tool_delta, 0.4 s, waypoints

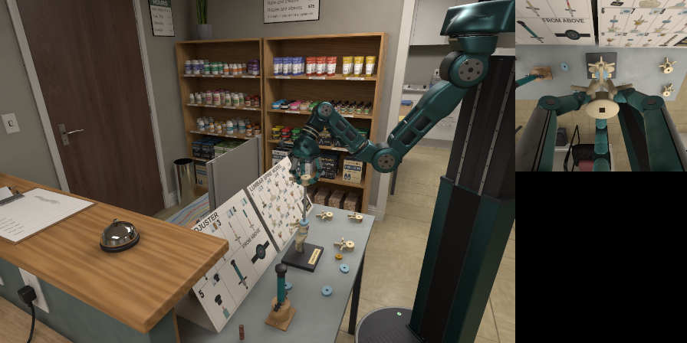R 158 439 1009, 0 100 0, 84 0 54, 35, tips 0 -25 152, 24 14 152, -22 12 152. Base. Camera 780, -1 37 93, 100 3 0

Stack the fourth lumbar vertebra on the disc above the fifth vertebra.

R500500541500500500486t500512496i484491493m517492492 B500500500
